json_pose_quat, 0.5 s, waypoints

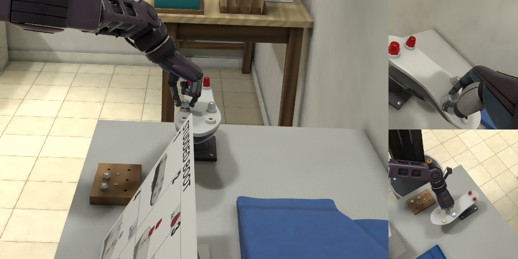R 586 -88 969, 1 0 -100, 100 0 1, 8, tips 13 25 105, 13 52 106, 6 38 58, -8 34 53, -18 34 48. Base. Camera 583 -1344 1499, 2 90 -43, 100 0 4
{"arm": {"position": [0.586, -0.088, 0.969], "rotation": [0.001, 0.707, 0.707, 0.004], "gripper": 0.008, "thumb": [0.013, 0.025, 0.105], "index": [0.013, 0.052, 0.106], "middle": [0.006, 0.038, 0.058], "ring": [-0.008, 0.034, 0.053], "little": [-0.018, 0.034, 0.048]}, "base": [0.000, 0.000, 0.000]}

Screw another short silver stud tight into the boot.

{"arm": {"position": [0.586, -0.088, 0.970], "gripper": 0.001, "thumb": [0.001, 0.031, 0.105], "index": [0.025, 0.048, 0.105], "middle": [0.006, 0.037, 0.057]}}
